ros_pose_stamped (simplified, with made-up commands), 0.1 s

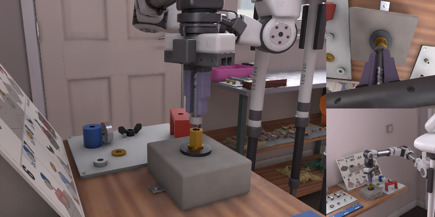R 658 221 134, 0 0 -100, -29 96 0, 11. Camera 934 616 256, -46 -85 -25, -88 47 0
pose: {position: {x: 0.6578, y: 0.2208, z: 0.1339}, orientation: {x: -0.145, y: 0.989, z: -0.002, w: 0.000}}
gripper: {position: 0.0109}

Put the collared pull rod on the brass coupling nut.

pose: {position: {x: 0.6568, y: 0.2205, z: 0.1289}, orientation: {x: -0.144, y: 0.990, z: -0.002, w: 0.000}}
gripper: {position: 0.0072}
